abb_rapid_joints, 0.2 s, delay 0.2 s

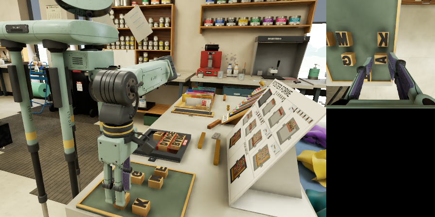R joints 12 109 95 81 70 88 -92, 573 -468 41, 0 0 -100, 0 -100 0, 41. Torso joints 618. Base. Camera 787 -818 365, -29 91 -29, 95 31 2
MoveAbsJ [12.2,109.0,94.8,80.7,70.3,88.3,-91.9], vmax, fine, tool0;
g_MoveTo 41.4;
Set_torso [617.8];
Set_base [0.0,0.0,0.0];

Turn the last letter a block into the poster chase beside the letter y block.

MoveAbsJ [12.1,108.6,95.1,81.1,70.7,87.7,-92.1], vmax, fine, tool0;
